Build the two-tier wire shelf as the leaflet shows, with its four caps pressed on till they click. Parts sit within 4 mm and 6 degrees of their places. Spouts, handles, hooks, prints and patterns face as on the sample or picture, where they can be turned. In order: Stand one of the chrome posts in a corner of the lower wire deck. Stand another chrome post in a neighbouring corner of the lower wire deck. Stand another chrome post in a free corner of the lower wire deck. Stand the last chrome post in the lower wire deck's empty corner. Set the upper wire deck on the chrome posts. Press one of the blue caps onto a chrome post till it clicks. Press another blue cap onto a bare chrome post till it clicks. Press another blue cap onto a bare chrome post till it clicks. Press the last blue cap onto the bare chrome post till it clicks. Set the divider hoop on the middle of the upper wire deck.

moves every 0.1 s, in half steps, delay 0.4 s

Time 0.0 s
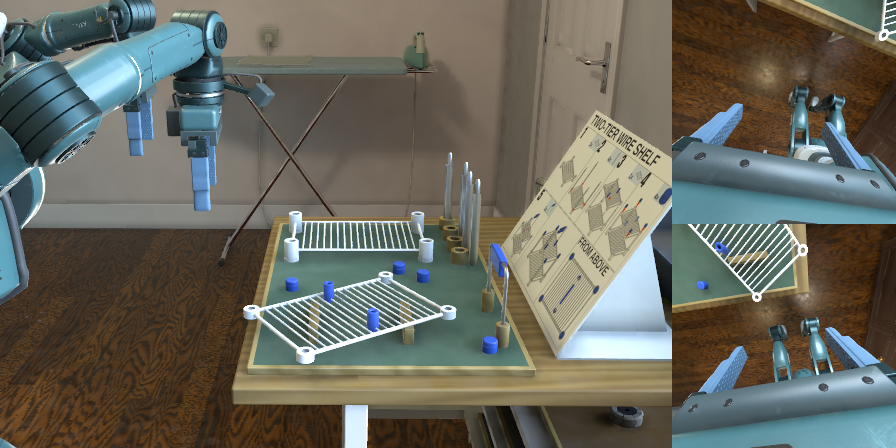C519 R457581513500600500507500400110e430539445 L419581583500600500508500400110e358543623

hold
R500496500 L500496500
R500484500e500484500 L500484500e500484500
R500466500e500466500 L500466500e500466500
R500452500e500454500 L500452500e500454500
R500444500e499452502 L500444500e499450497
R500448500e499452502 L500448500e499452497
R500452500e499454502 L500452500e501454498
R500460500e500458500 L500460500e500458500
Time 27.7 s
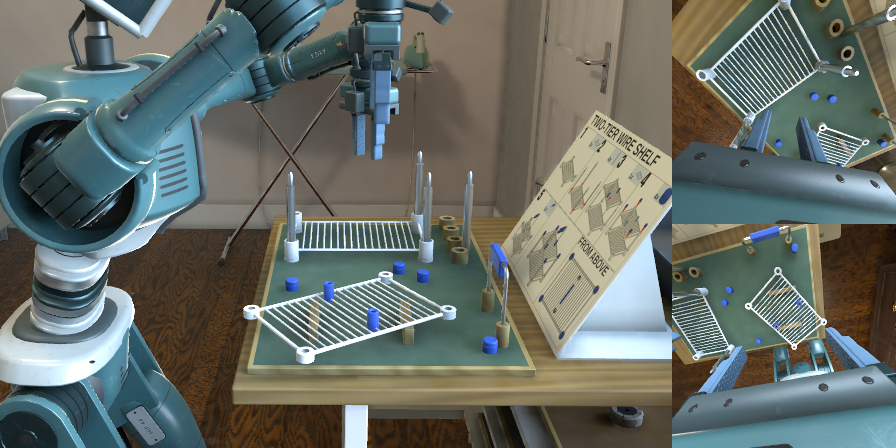C519 R517556532500600500500500400110e485514466 L519592610500600500565500424036e463562653

L610508511
L604514510
L579524508
L551532505
L523526505
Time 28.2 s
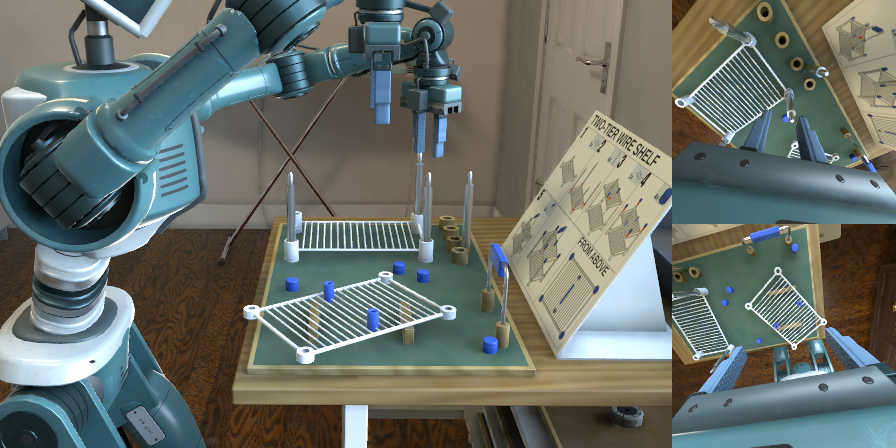C519 R517556532500600500500500400110e485514466 L548592612500600500565500424036e481557639

hold
hold
hold
L502520501
L502540501
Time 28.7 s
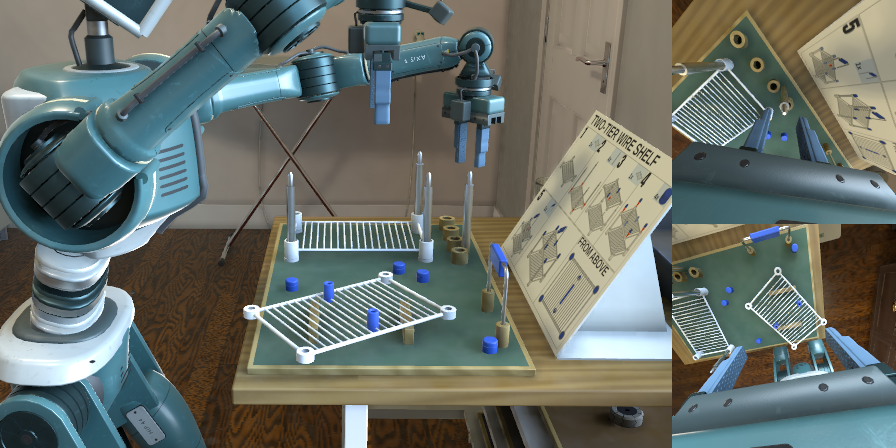C519 R517556532500600500500500400110e485514466 L565597614500600501565500424036e492557624

L500554500
L500556500
L500554500
L500546500
L500528500
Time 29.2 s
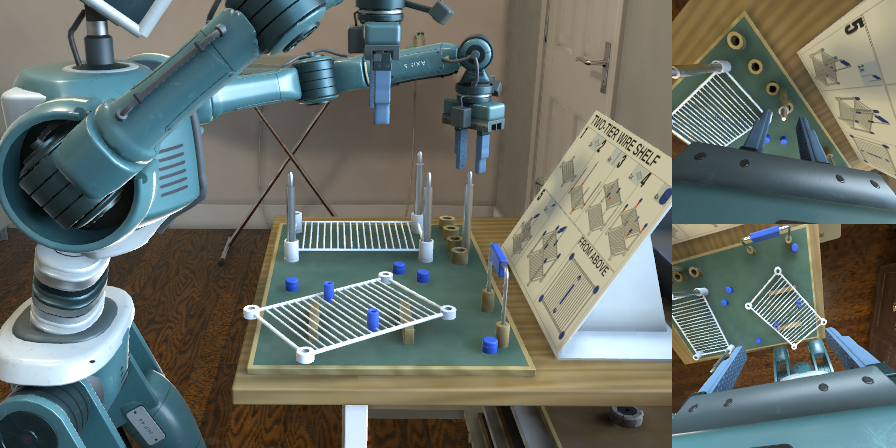C519 R517556532500600500500500400110e485514466 L565601614501600501565500424036e492559624

hold
hold
L500498500500502500464
hold
L500500500500500500500
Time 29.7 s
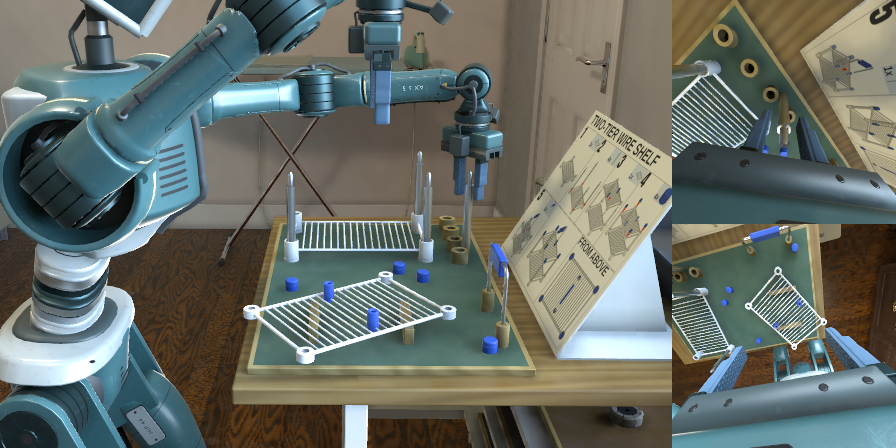C519 R517556532500600500500500400110e485514466 L565613614501600501565500424036e491564626

hold
hold
hold
L500496500
L500478500
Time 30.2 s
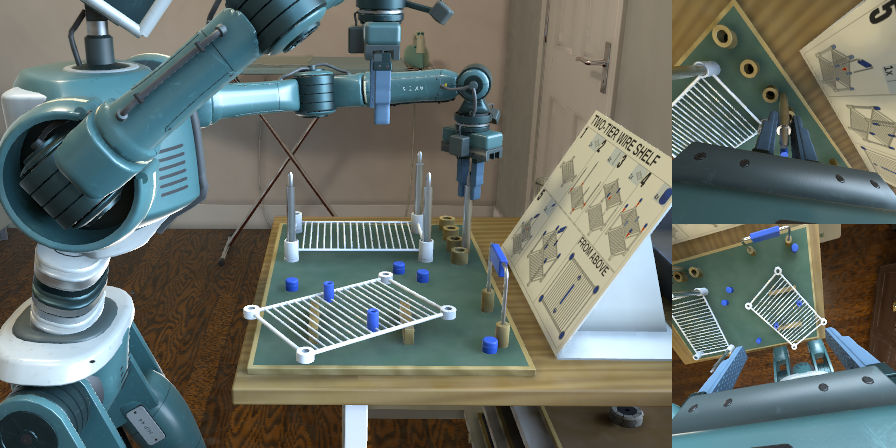C519 R517556532500600500500500400110e485514466 L565613614501600501565500424016e491564626

L495456503
L471444512
L442444524
L416460534
L404476539
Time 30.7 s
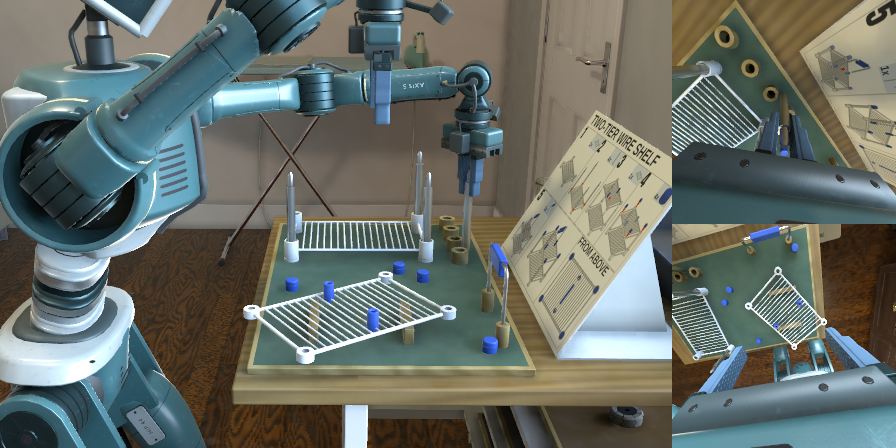C519 R517556532500600500500500400110e485514466 L565610614501600501565500424015e491564626

L399488540
L398492539
L398494539
L397494541
L397494541
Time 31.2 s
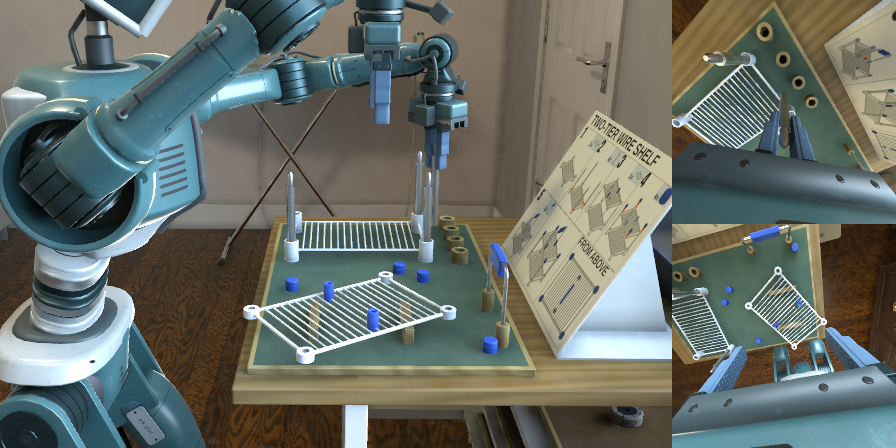C519 R517556532500600500500500400110e485514466 L547600622501600501565500424015e479561641

L397492541
L397494541
L397494541
L399494542
L399494542
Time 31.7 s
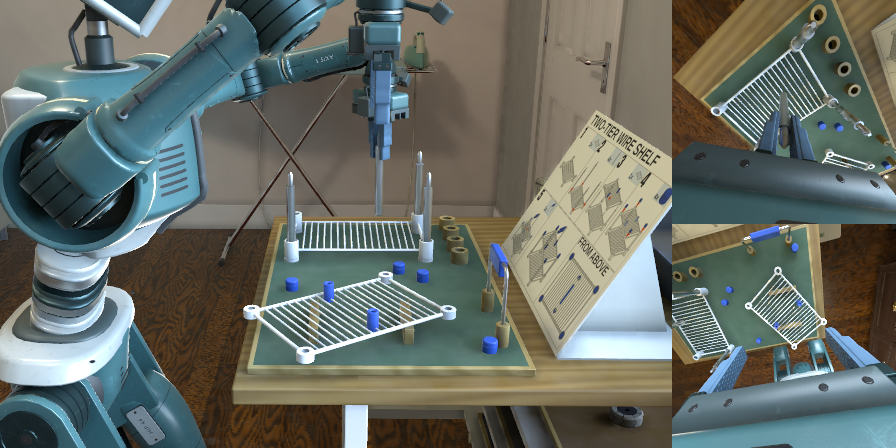C519 R517556532500600500500500400110e485514466 L521598632501600501565500424015e455562657

L399500540
L404508537e394504496
L428520528e416508493
L457528518
L481522509
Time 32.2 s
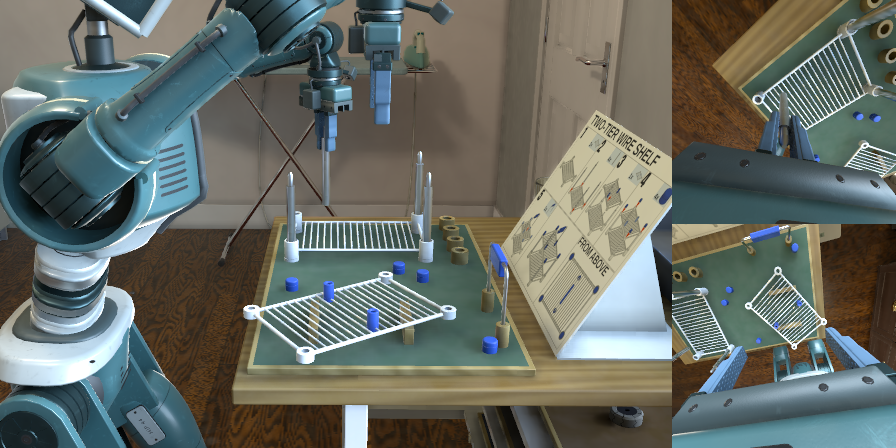C519 R517556532500600500500500400110e485514466 L494596642501600500565500424015e427562663

hold
hold
hold
L500508500
L500516500
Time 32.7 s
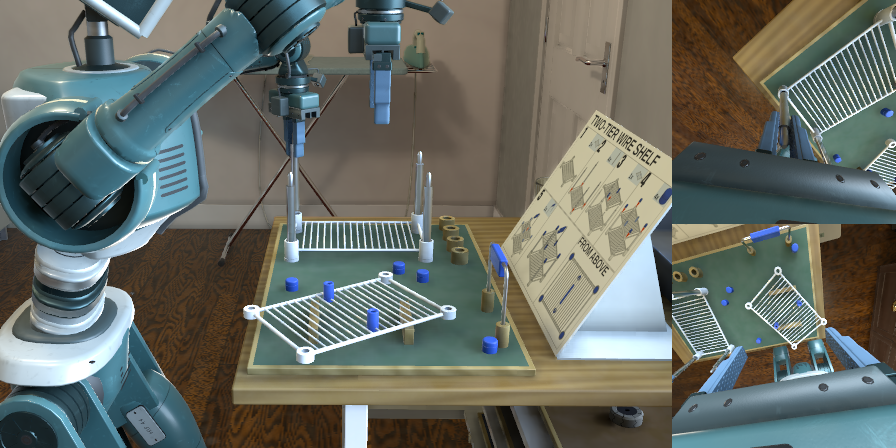C519 R517556532500600500500500400110e485514466 L480601648501600500565500424015e408562661

L500522500
L502522501
L500526500
L500530500
L500532500
L500532500
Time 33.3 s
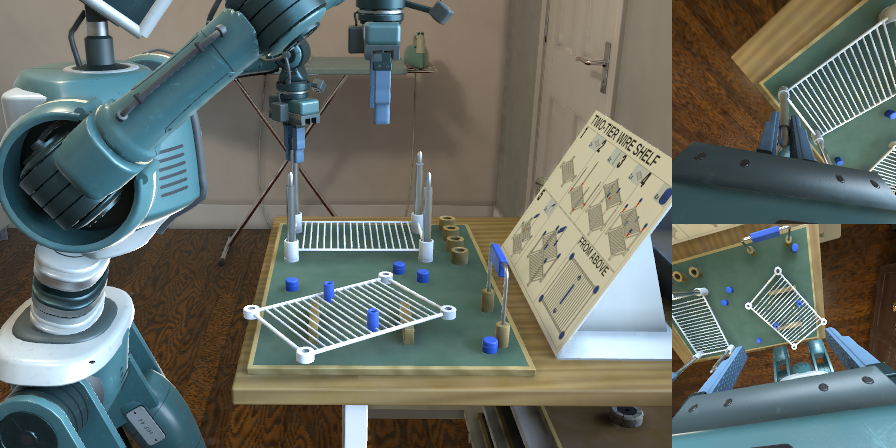C519 R517556532500600500500500400110e485514466 L480604648501600500565500424015e407562661

L500532500
L500528500
L500522500
hold
hold
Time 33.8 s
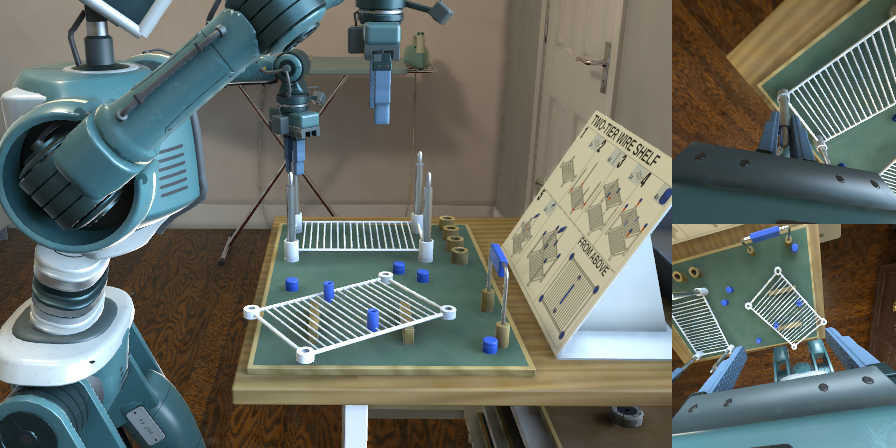C519 R517556532500600500500500400110e485514466 L480611648501600500565500424015e406562661

hold
R510506482 L500512500
R518512457 L500502500500500500521
R527518429 L500500500
R531522409e494514425 L500496500500500500500
R532524397e491518422 L500476500
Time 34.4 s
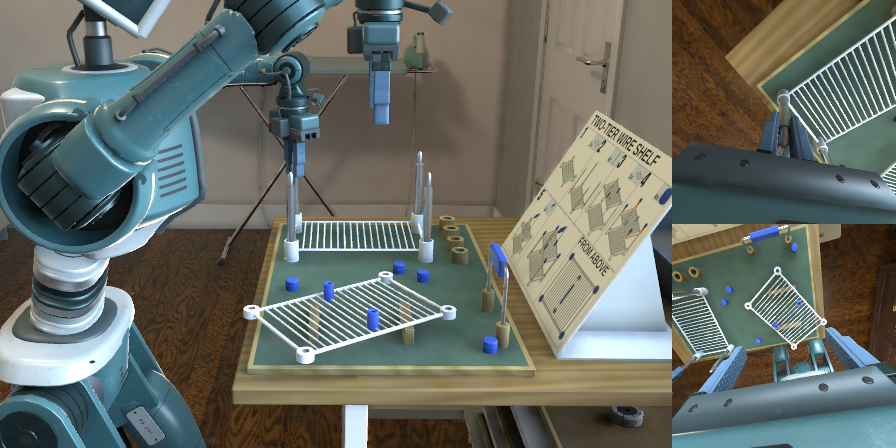C519 R517556531500600500500500400110e485514466 L480611648501600501565500424015e406561661

R533526395e489522423 L501448498
R535526396e487526427 L502420492
R534526398e486526433 L506408481
R532526397e484528436 L514432448500502500500
R534526398e483528442 L525466414
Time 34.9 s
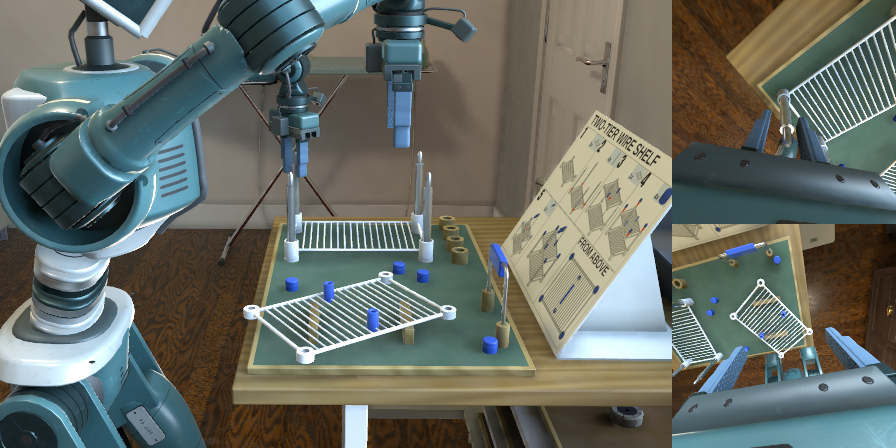C519 R523561513500600500500500400110e485518450 L480609648501600500565500424036e406562661

R535524396 L529498394499504502500
R534522400 L530516392
R526516416 L528524391500504500500
R519508439 L528526391
R510502468 L530526392498504499500
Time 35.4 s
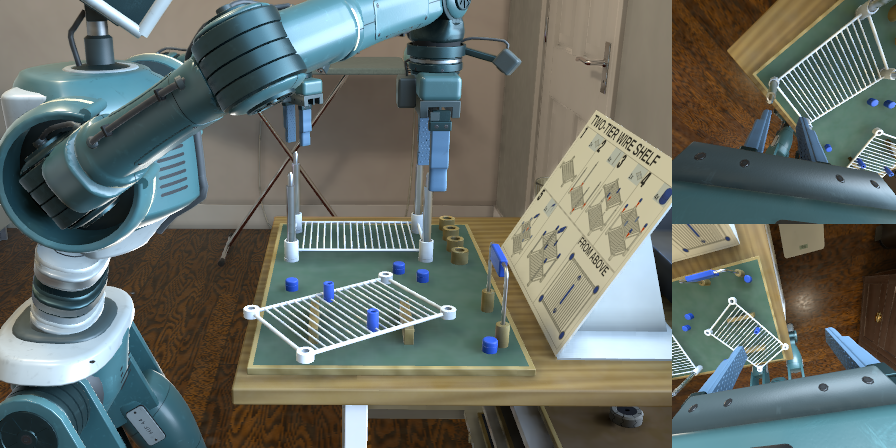C519 R532568486500600500500500400110e481525432 L483592637501600500564500423036e417562663

L529526394e605500474
R502500501 L529524394498504499500e608498465
L530522392e608498456
L530524392498504499500
L530524392
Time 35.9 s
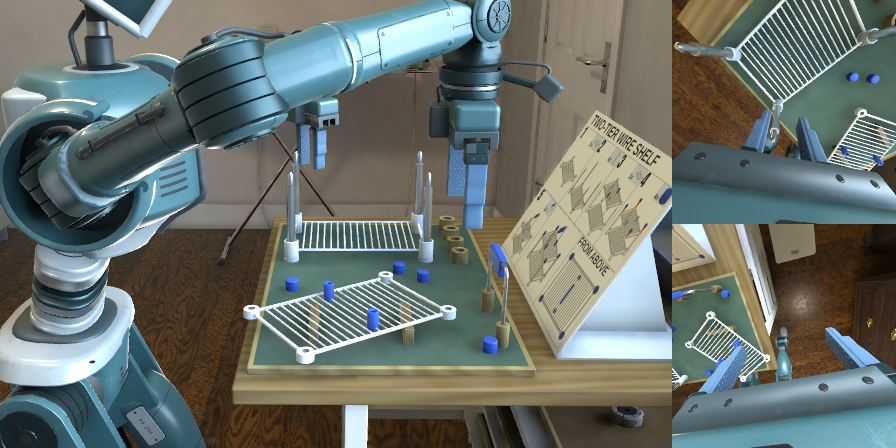C519 R538572466500600500500500400110e478530424 L491597609501600501562500421036e441562661

L528524391500504500500
L530524392
L530524392498504499500
L529524394
L529524394498504499500e565502407
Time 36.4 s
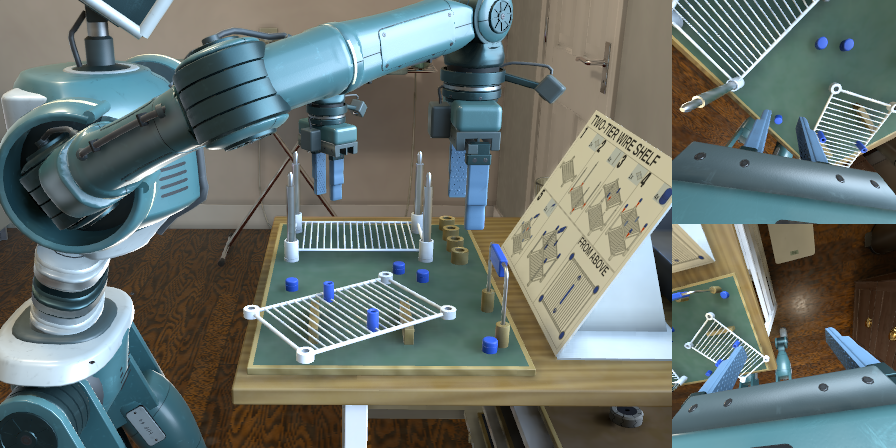C519 R538572466500600500500500400110e478531424 L499604580501600500559500419036e470563649

Re498496499 L530524392e556502402
L530522392500504500500
L530524392
L529532396498504499500
L527536402498504499500
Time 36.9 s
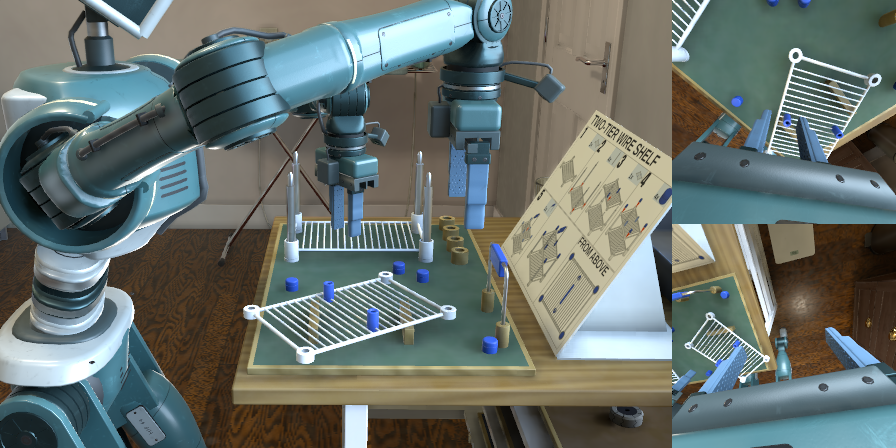C519 R538572467500600500500500400110e478531424 L506610552500600500557500418036e491565625

L521540427
L514542456
L508528482
hold
hold
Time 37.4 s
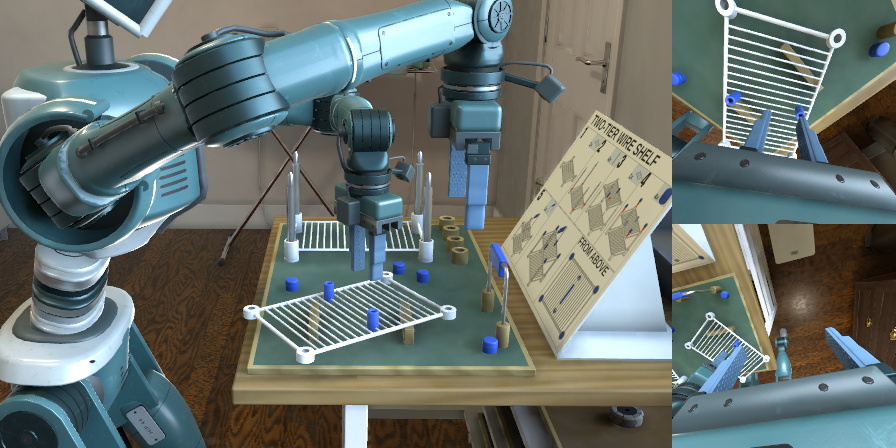C519 R538572467500600500500500400110e478530424 L514618525500600500554500416036e501568598

hold
L500512500
L500524500501500498500
L500532500
L500532500
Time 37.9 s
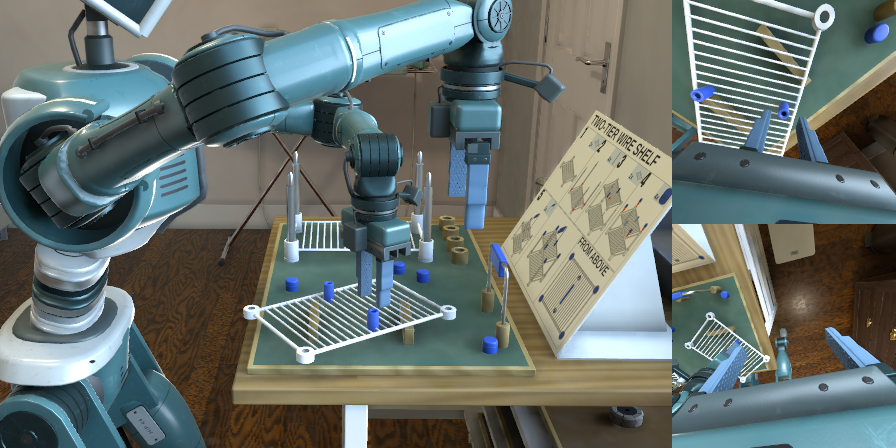C519 R538572467500600500500500400110e478530424 L515624519500600500554500416036e502570593

L500532500
L500526500
L500516500
hold
hold
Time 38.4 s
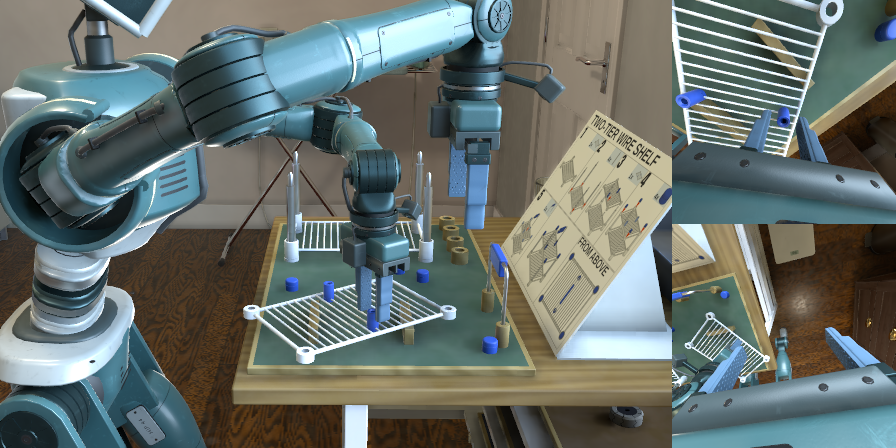C519 R538572467500600500500500400110e478530424 L515630519501600500554500416036e501573592

L500500500500500500464
hold
hold
hold
hold
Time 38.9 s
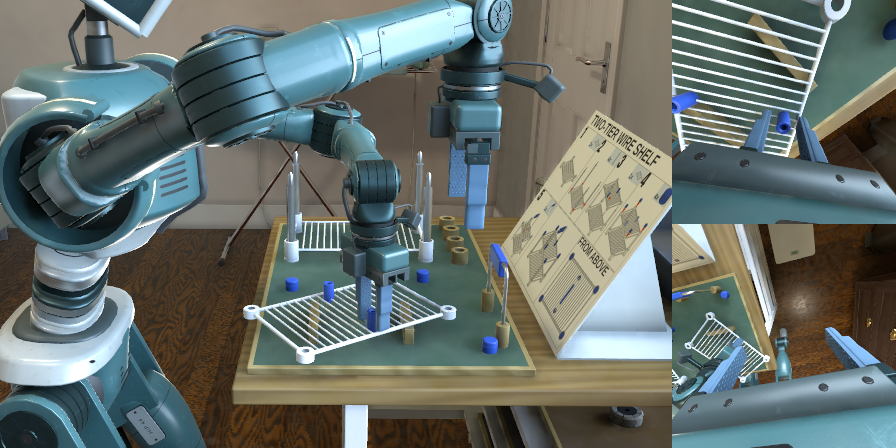C519 R538572467500600500500500400110e478530424 L515633519501600500554500416036e501575592

hold
L500496500
L500476500
L499450502
L498420506
L498400512
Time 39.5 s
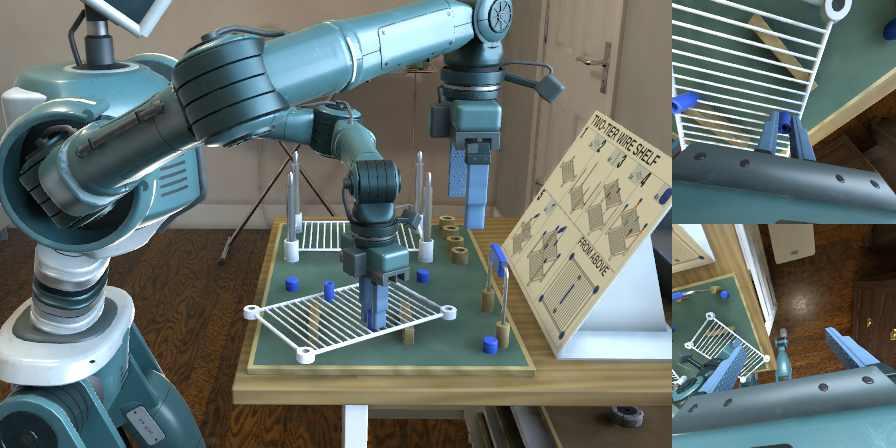C519 R538572467500600500500500400110e478530424 L515633519501600500554500416016e501575592

L499398531
L498408552502504501500
L499426575502514501500
L498444592500522500500
L497458602500522500500e468464595
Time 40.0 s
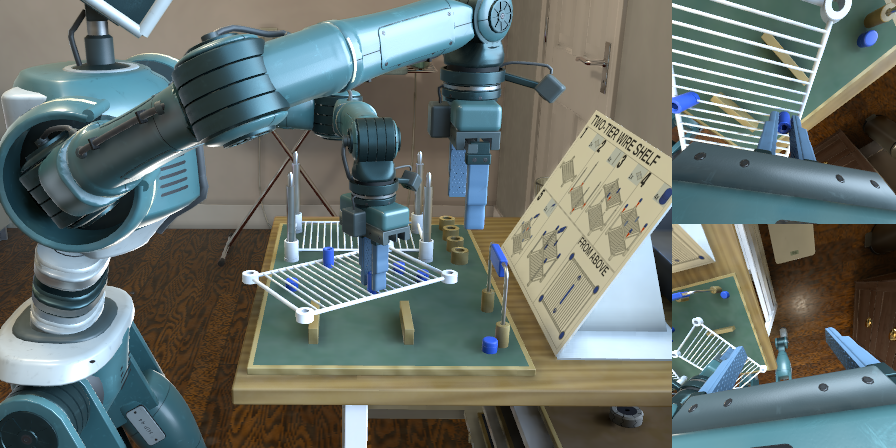C519 R538572467500600500500500400110e478530424 L515616520501600500554499416016e502568594

L497464604501520503500e462466593
L496466606501520503500e458482587
L496468606502518501500e452490586
L496470606502518501500
L498468606504518501500e442486576
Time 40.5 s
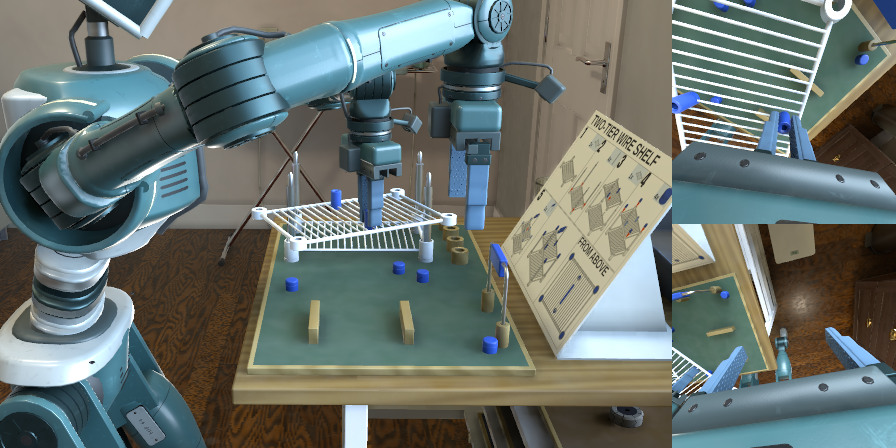C519 R538572467500600500500500400110e478530424 L515600542502600499541498409016e497558612

L498468606502518501500e435478572
L496466606502518501500e433482567
L496468606502518501500e436494557
L499468604502518501500
L497472602502522501500
